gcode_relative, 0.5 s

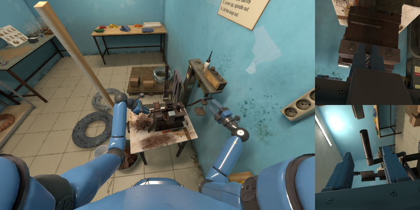R 554 -360 371, 95 31 -5, -5 -1 -100, 50. L 566 72 277, 13 -64 -76, 98 20 0, 11. Base. Head 0 50. Camera 107 0 907, 64 0 -77, 0 -100 0

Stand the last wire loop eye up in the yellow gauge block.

T1 G91 G1 X-9.5 Y44.1 Z-16.7 A0.0 B2.3 C1.4 S50.2
T2 G91 G1 X-48.0 Y6.0 Z30.9 A-3.3 B-3.6 C-1.8 S5.5
